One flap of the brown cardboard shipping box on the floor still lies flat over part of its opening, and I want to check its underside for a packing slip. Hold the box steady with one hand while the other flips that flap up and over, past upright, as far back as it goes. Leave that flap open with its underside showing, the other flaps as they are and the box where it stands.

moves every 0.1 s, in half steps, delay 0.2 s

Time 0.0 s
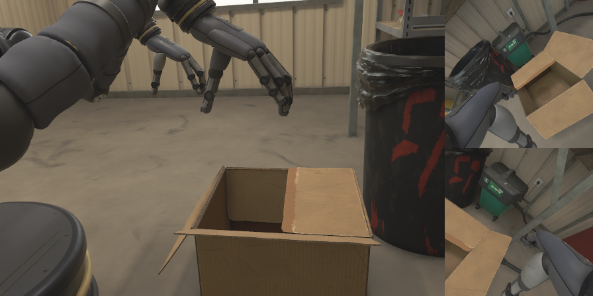C519 R506533396500600500598500479096t515488623i521606624m504606625r487607622l472604602e441520341 L469544491500600500402500521096t515512623i521394624m504394625r487393622l472396602e401547540

hold
Lt507496501i500497499m500499500
Lt537474501i501491496m500491499r500496499
Lt558443487i503475486m500478495r499487495l497496497
Lt550418467i505470479m500461483r497472485l494491493
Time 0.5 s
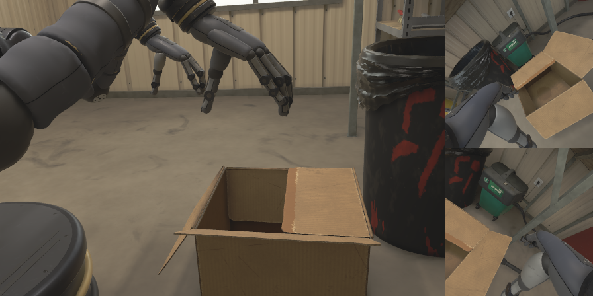C519 R506533396500600500598500479096t515488623i521606624m504606625r487607622l472604602e441520341 L469544491500600500402500521096t519510624i521393624m504393625r487393622l472396602e401547540

Lt510412453i505470475m500465479r496469480l490484486
Lt486438463i503484485m500478483r496479484l491484485
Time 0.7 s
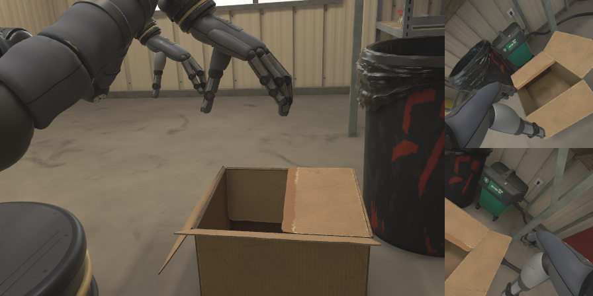C519 R506533396500600500598500479096t515488623i521606624m504606625r487607622l472604602e441520341 L469544491500600500402500521082t564476619i523379617m504378623r487384619l471395602e401547540

Lt480468480i501492491m501491491r498489489l493487487
Lt487487491l497495494
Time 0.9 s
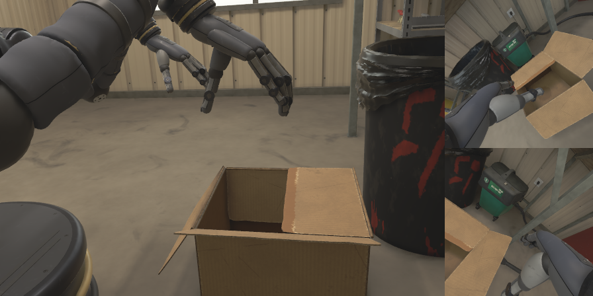C519 R506533396500600500598500479096t515488623i521606624m504606625r487607622l472604602e441520341 L469544491500600500402500521055t579430596i525365606m504356611r485366608l467389598e401547540

Rt500501500i500499500m500499500r500499500 Lt493494497l498497496
R497506505501498498500t500509501i500491501m500491500r500491500l500493504 L503506499t496497499i500499499
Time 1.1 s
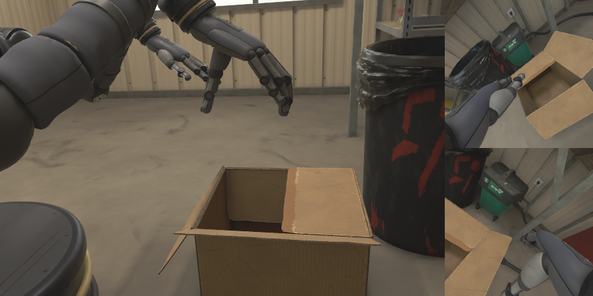C519 R506533396500600500598500479096t515488623i521606624m504606625r487607622l472604602e441520341 L469544491500600500402500521032t561400576i526359600m504348603r483357599l461378587e401547540

R491518516504496498500t500511501i500487501m500488500r500488500l500491505e499500490 L506514497500498500500i500499499l500500499
R484536528506494494500t500514501i500486501m500488500r500488500l501491504e494496474 L515528494
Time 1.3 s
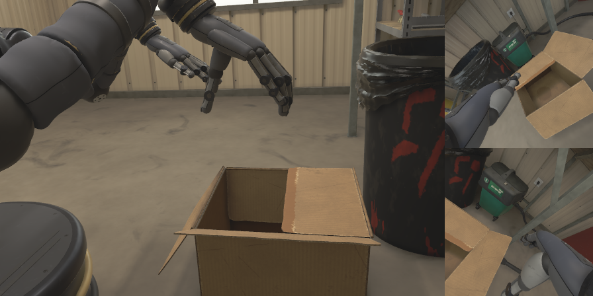C519 R506533396500600500598500479096t515488623i521605624m504606625r487606622l472604602e441520341 L469544491500600500402500521028t558397574i526360601m505347602r483356598l460378586e401547540

R475552541508492491500t500506500i500495500m500495500r500495500e493512475 L522542494500496500500i500498497
R469568551510490490500t500506500i500496500m500495500r500495500l500498501e492542486 L528556491500494500500i500498497
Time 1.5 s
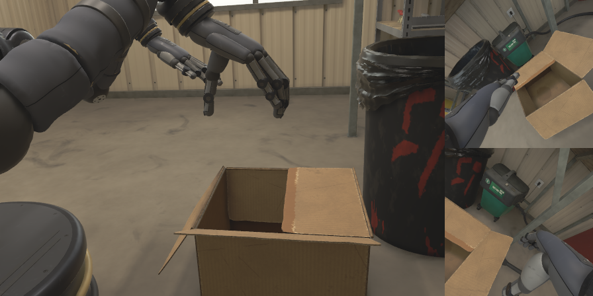C519 R505536398501600502598499481083t515497624i521594625m504597625r487597622l472597606e441520338 L470547491500600500402500520028t556396574i526359600m505347602r483355597l460377585e401548539

R468576557513488489500t500504500i500499500m500499500r500496500l500497501e491558495 L532566488500494500500i500499499
R467576559513486489500t500515500i500493500m500496500 L535570487501494498500i500499499
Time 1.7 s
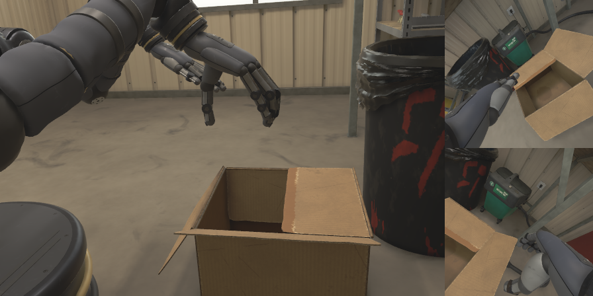C519 R502542403505600505599495484075t515502624i521591626m504593625r488593622l473594607e440524337 L473552490500600500402500519028t556396574i526359600m505347602r483355597l460378585e400550539

R464576560513486489500t500504500i500499500m500499500 L536572488501494498500
R464576560514488487500t500497500m500498500l500498501 L536572488498494499500i500499498
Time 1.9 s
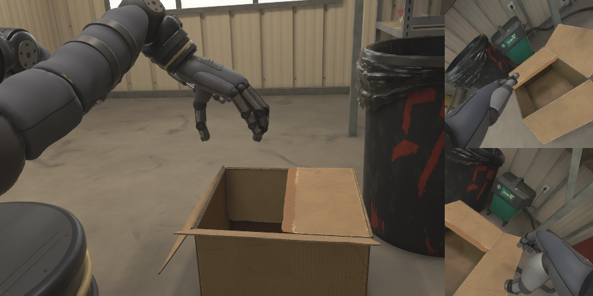C519 R499550410509599510599492489070t515505624i521589626m504591625r488590622l472592608e439530336 L477559489499600500401499516028t556396574i526359600m505347602r483355597l460378585e400551538

R466576561512488486500m500499500l500498501 L535570487498492499500
R466576561511486488500l500499501 L536570486500492500500
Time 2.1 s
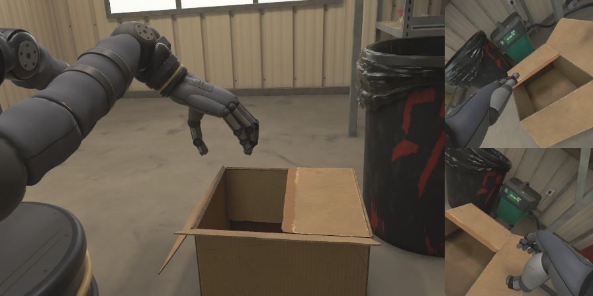C519 R495559417513598515599488493062t515511624i521587626m504590625r488590622l473591608e437538337 L481567488499600500401499514028t556396574i526358599m505347602r483355597l460378585e400553537

R467576559511486488500l500501500e480554512 L537570487501494498500i500499499
R468578557514488487500e479552513 L536572488501494498500i500499499
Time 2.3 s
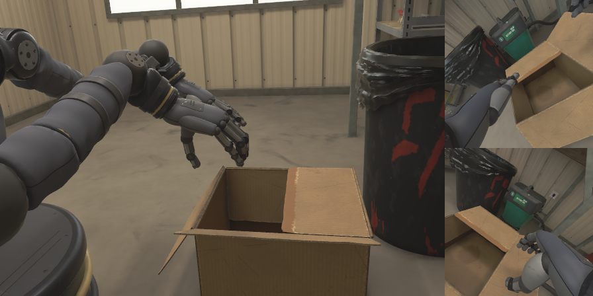C519 R493565422516597519599484496067t515506625i521588626m504590625r488589622l473590609e436541338 L483573487499600500401499512028t556396574i526359601m505347602r483355597l460378585e401554536

R465578558514488487500 L535572487499494497500
R465576558511488488500 L532566488498494499500i501498498
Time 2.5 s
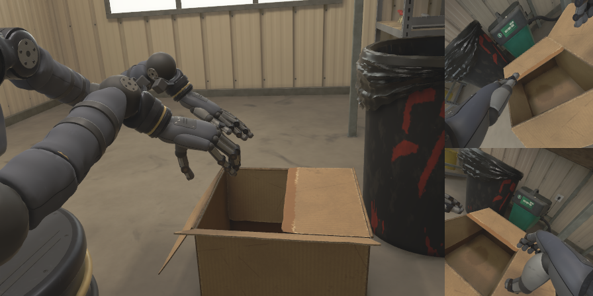C519 R488575430520595525598479501069t515505625i521588626m504589625r488589622l472590609e433550340 L488583485499600500400499509027t556396574i526360601m505347602r483355597l460378585e403559533

R469570556511488488500e466562524 L528558491500494500500i501497496
R475556544509490492500e469552519 L523544492
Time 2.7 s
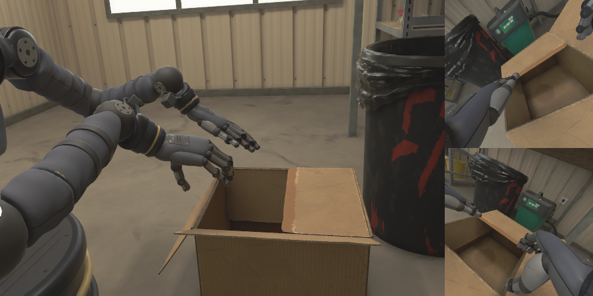C519 R485582435523593530597475504069t515505625i521588626m504589625r488589622l472591609e431553341 L491589484500600500400500507028t556396574i526359600m505347602r483355597l460378585e404561531

R482540529507492495500e479534513 L516530493501498498500i500499499
R490522517505496496500e489516507 L509516496i500500499
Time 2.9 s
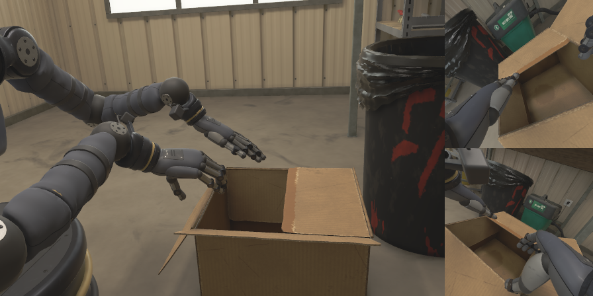C519 R481591443526590536595470508069t515505625i521588626m504589625r488589622l472591609e426562345 L495597483499600500400499505028t556396574i527358599m505347602r483355597l460378585e405565527

L503506499500498500500i500499499
Li500499498
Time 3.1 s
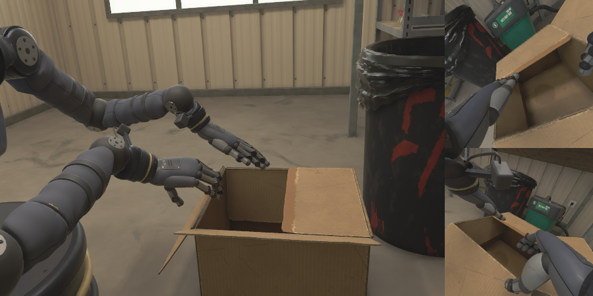C519 R480594445526589538594468509069t515505625i521588626m504589625r488589622l472591609e426564346 L496599482500600500400500504028t556396574i527358599m505347602r483355597l460378585e406566526

hold
L500500500i500500499
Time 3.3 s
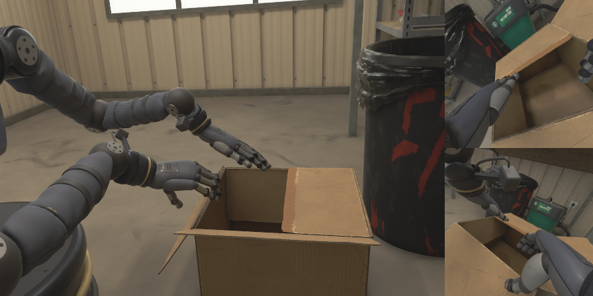C519 R480595446527588539594467509069t515505625i521588626m504589625r488589622l472591609e425564346 L497600482500600500400500503029t556396574i527357598m505347602r483355597l460378585e406567526

Li500501500
R500502500t500504500i500496500m500495500r500495500l500495501 L500502500i500497496
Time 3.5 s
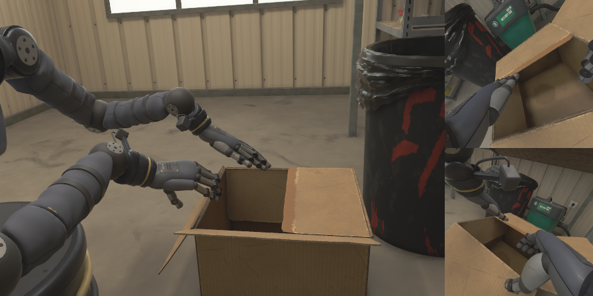C519 R480595446527588539594467509069t515505625i521588626m504589625r488589622l472591609e425564346 L497600482500600500400500503028t556396574i527359600m505347602r483355597l460378585e406567526

R500512500 L503506499
R499526502t500504500i500496500m500495500r500495500l500495500 L504514500
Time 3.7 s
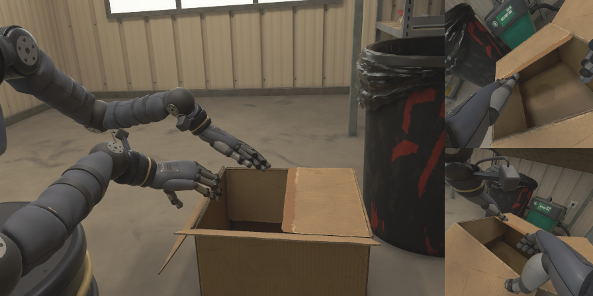C519 R480595446527588539594467509069t515505625i521588626m504589625r488589622l472591609e425564346 L497600482500600500400500503027t556396574i526361602m505347602r483355597l460378585e406567526

R501540503t500504500i500495500m500495500r500495500l500496500 L507524499
R501546503t500504500m500495500r500495500l500496500 L510534499i500501500
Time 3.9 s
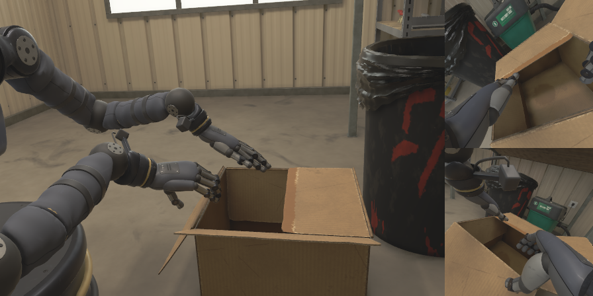C519 R480597446527588539594467509062t515508625i521585626m504585625r488585622l473586610e424566346 L497601482500600500400500503028t556396574i526359601m505347602r483355597l460378585e406567525

R500548500t500504500i500495500m500495500r500495500l500496500 L513542498i501497496
R500542500t500504500i500495500m500495500r500495500l500496500e491512504 L514544496
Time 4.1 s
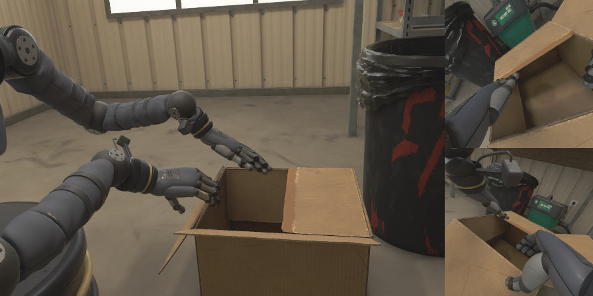C519 R480601446527588539594468509057t515510625i521582626m504582625r488582622l473584609e422568347 L498604482500600500400500503028t556396574i526359600m505347602r483355597l460378585e406569524

R500536500t500504500i500495500m500495500r500495500l500496500 L515544497
R500526500t500504500i500495500m500495500r500495500l500496500 L517544498i500497496
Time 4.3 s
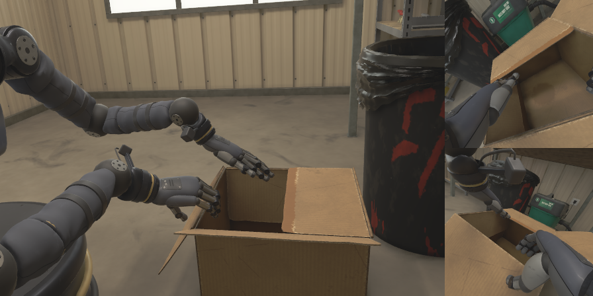C519 R480606447527588539594468509052t515512625i521580626m504579625r488579622l473581609e421569348 L499609482499600500400499503027t556396574i526360602m505347602r483355597l460378585e406570522

R500514500t500499500i500495500m500495500r500495500l500496500 L520538497i500501500
R500504500i500494500m500495500r500495500l500496500 L524532495i500497496
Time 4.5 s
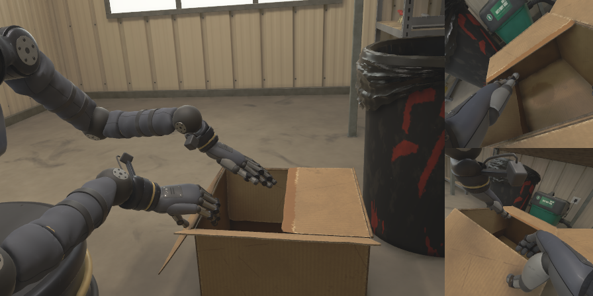C519 R480609446527588539594467509048t515514625i521577626m504577625r488577622l473579609e421570348 L501612481499600500400499503028t556396574i527359600m505347602r483355597l460378585e406571521

Ri500494500m500495500r500495500l500496500 L528526495
Ri500494500m500495500r500495500l500496500 L531522494
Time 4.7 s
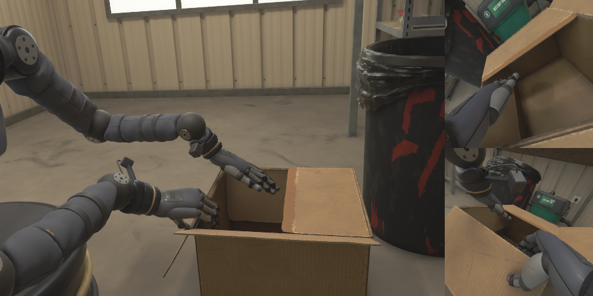C519 R480611447527588539594467509043t516515625i521573626m504573625r488573622l472576609e420570348 L503618481499600500400499503027t556396574i526361602m505347602r483355597l460378585e408573518

Ri500494500m500495500r500495500l500495500 L531516494
Ri500494500m500495500r500495500l500495500 L531514494
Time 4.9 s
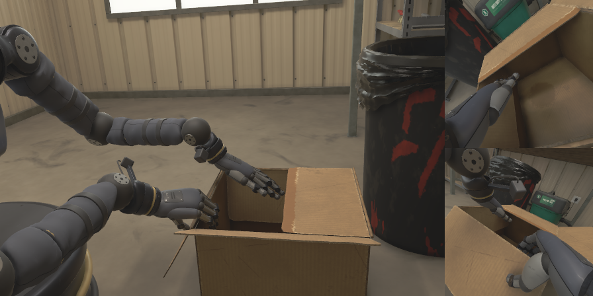C519 R480611447527588539594467509042t515513625i521570626m504570625r488571622l472574609e420570348 L506620481499600500400499504027t556396574i526360601m505347602r483355597l460378585e409574517

Ri500499500m500495500r500495500l500495500 L529516493i500501500
Rm500495500r500495500l500495500 L528514495i500497496
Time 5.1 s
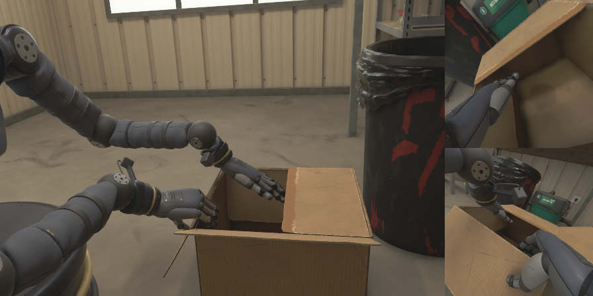C519 R480611447527588539594467509039t515513625i521568626m504567625r488568622l472571609e420570348 L509622480499600500400499503028t556396574i526359600m505347602r483355597l460378585e412575514

Ri500500499m500495500r500495500l500494500 L522510494
Rm500495500r500495500l500494500 L515506497
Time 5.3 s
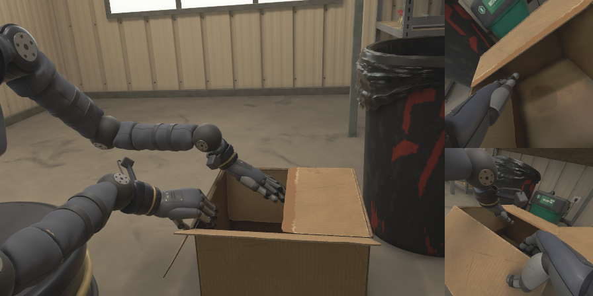C519 R480611446527588539594467509037t515513625i521567626m504563625r488564622l472567609e420570348 L513624479499600500400499503027t556396574i526361602m505347602r483355597l460378585e416576511

Rm500494500r500495500l500494500 L508502498
Rt500507499i500497499m500499499r500498500l500497500 Li500501500
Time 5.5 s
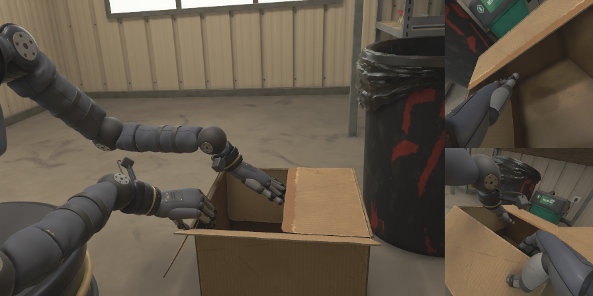C519 R480611447527588539594467509036t515513625i521568626m504561626r488561622l472564609e420570348 L516625478499600500400499504028t556396574i526359601m505347602r483355597l460378585e417576510

Rt500511499i500494499m500499498 Li501498497
Rt500513499i500493499m500498498 Li501497496
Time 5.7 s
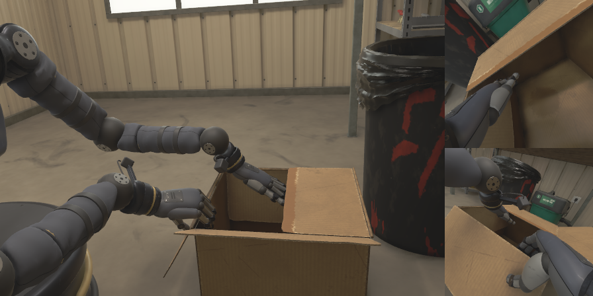C519 R480611447527588539594467509035t515513625i521568625m504559626r488558622l472560610e420570348 L516625478500600500400500503028t556396574i526359600m505347602r483355597l460378585e417576509

Rt500509499i500494499 L500496500
Rt499509499m500496498 L501484498
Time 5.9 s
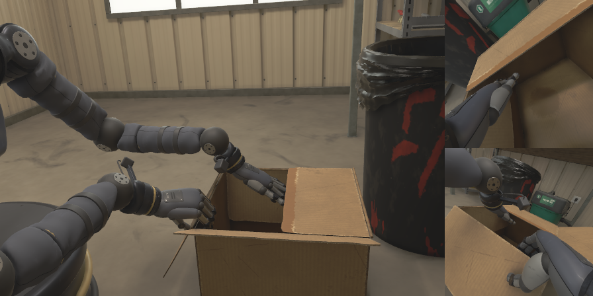C519 R480611447527588539594468509032t516516624i521567625m504560625r488558622l472559610e420570348 L516625478500600500400500503027t556396574i526361602m505347602r483355597l460378585e417576510

Rt499509499i500492498 L504466498
Rt499510499 L505444496i500497496
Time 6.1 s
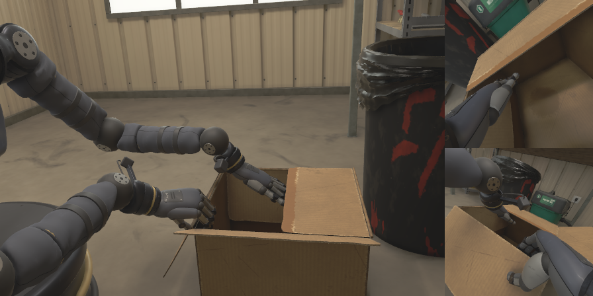C519 R480611447527588539594468509031t516518624i521567626m504560626r488558622l472559610e420570348 L516625478500600500400500503027t556396574i527360601m505347602r483355597l460378585e418576510

L508424493499500497500
L512414491
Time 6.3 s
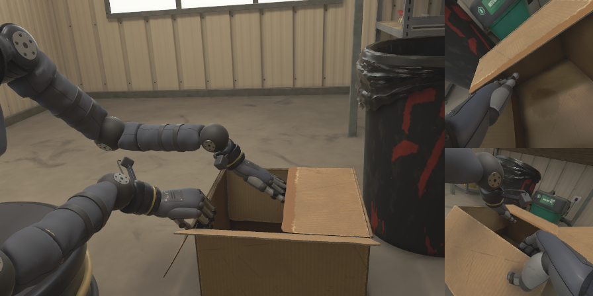C519 R480611447527588539594468509031t516518624i521567626m504560625r488558622l472559610e420570348 L517620478500600500400500503027t556396574i527360601m505347602r483355597l460378585e419574511

L517412487m499499499
L527416481
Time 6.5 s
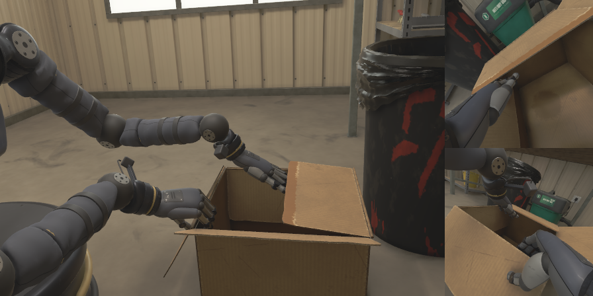C519 R480611447526588539594468509031t516518625i521567626m504560625r488558622l472559610e420570348 L518611477501600500400501503027t556396574i526360601m505347602r483355597l460378585e421572511

L540424474501500498500
L553436468499500497500
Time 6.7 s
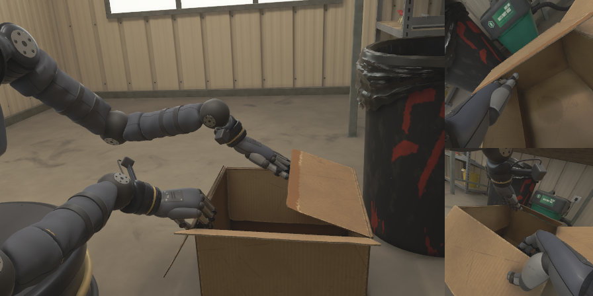C519 R480611447526588539594468509031t516518625i521567626m504560625r488558622l472559610e420570348 L519604476501600500400501503028t556396574i526360601m505347602r483355597l460378585e423571511

L564446465500502496500
L573460465m501500500
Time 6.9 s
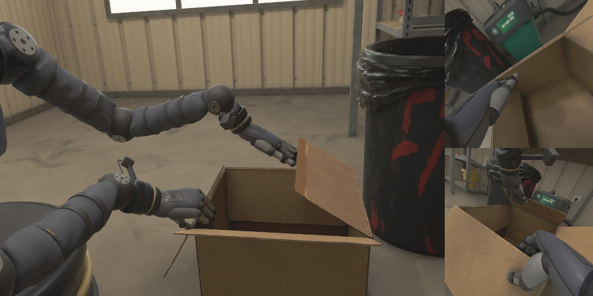C519 R480611447526588539594468509031t516518625i521567626m504560625r488558622l472559610e420570348 L525594472502600500400502503028t556396574i526360601m504346601r483355597l460378585e432568507

Rt498510498i499491498m500496499 L578474464500500496500m501500500
L579492462
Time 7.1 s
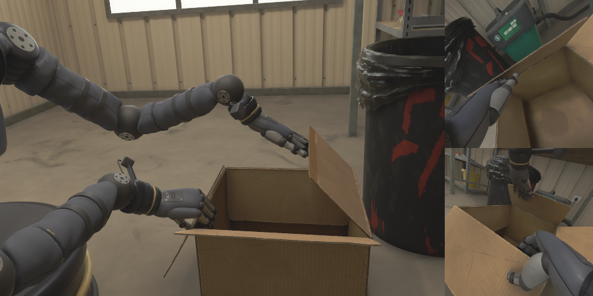C519 R480611447526588539594468509031t516518625i521567626m504560625r488558622l472559610e420570348 L532589469503600500400503504028t556396574i526360601m504347602r483355597l460378585e439565501

L577506461500500496500
L567518467500500496500
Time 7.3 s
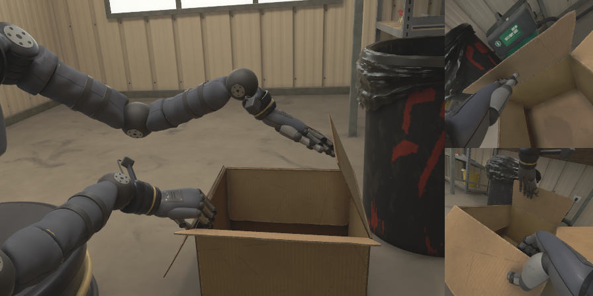C519 R480611447526588539594468509030t516518624i521567626m504560626r488558622l472559610e420570348 L541587465504600500400504504028t556396574i526360601m504347602r483355597l460378585e445562494

L552524472
L537524479500500496500
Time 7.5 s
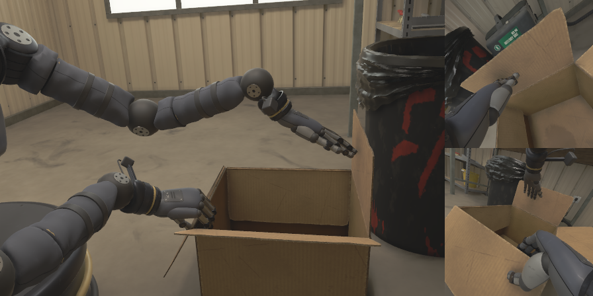C519 R480611447526588539594468509030t516519624i521567626m503560626r488558622l472559610e420570348 L547587462504600500400504504028t556396574i526360601m504347602r483355597l460378585e448560491

L524518486
Rt497509498m501496498 L512508495
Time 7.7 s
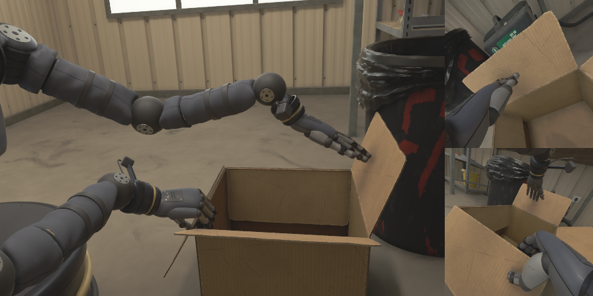C519 R480611447527588539594468509030t516519624i520567626m503560626r488558622l472559610e420570348 L554590458505600500400505504028t556396574i526360601m504347602r483355597l460378585e452557483

L504502498m501499500
L500500500
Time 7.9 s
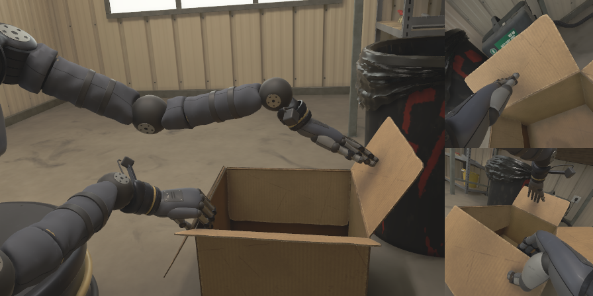C519 R480611447527588539594468509030t516519624i520567626m503560626r488558622l472559610e420570348 L556592457507600500400507504028t556396574i526359601m504347602r483355597l460378585e453556482

hold
Lm500501500
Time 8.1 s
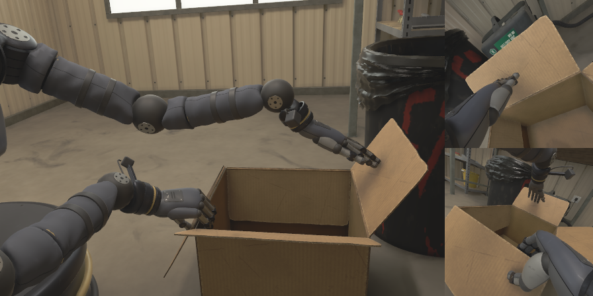C519 R480611447527588539594468509030t516519624i520567626m504560626r488558622l472559610e420570348 L556592456507600500400507504028t556396574i526359601m505346602r483355597l460378585e453556482

L502504501m499500500
L502508501m499500500
